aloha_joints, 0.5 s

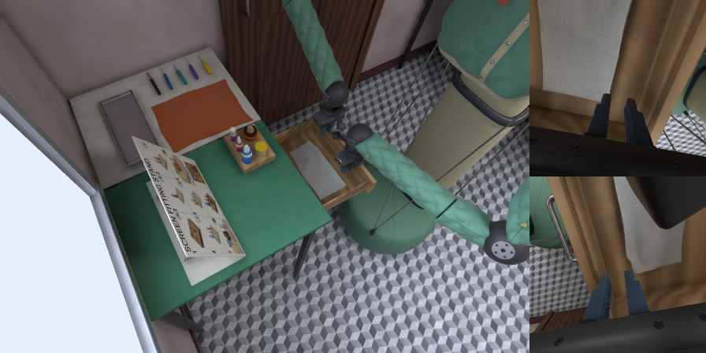R joints 57 55 -115 124 38 -63 -4, 403 -239 810, 1 0 -100, 100 1 1, 20. L joints 26 23 -80 108 28 -90 -10, 415 -72 770, 1 1 -100, -100 -1 -1, 20. Torso joints 925. Base. Camera 1007 338 1880, -24 -42 -87, -87 49 0
[0.451, 0.394, -1.402, 1.879, 0.496, -1.569, -0.174, 0.18, 0.988, 0.958, -2.008, 2.160, 0.669, -1.095, -0.065, 0.18, 0.925, 0.000, 0.000, 0.000]

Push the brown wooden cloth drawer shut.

[0.481, 0.477, -1.336, 2.052, 0.579, -1.640, -0.173, 0.18, 0.762, 0.940, -2.048, 2.326, 0.015, -1.328, 0.257, 0.18, 0.925, 0.000, 0.000, 0.000]
